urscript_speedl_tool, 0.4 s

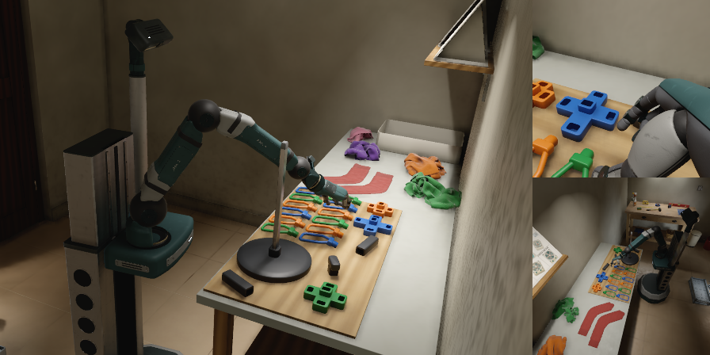R 305 754 1588, 23 82 53, 92 -1 -39, 32, tips 15 14 124, 15 79 125, 6 43 74. Base. Camera 1727, 3 39 92, 100 -7 0

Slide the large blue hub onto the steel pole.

speedl(in_tool([0.088, 0.174, 0.143, 0.03, -0.01, 0.00]), a=5)
rq_move(178)
set_thumb([0.000, 0.003, 0.000])
set_index([0.001, 0.001, 0.000])
set_middle([0.000, 0.000, 0.002])
set_base([0.000, 0.000, 0.000])
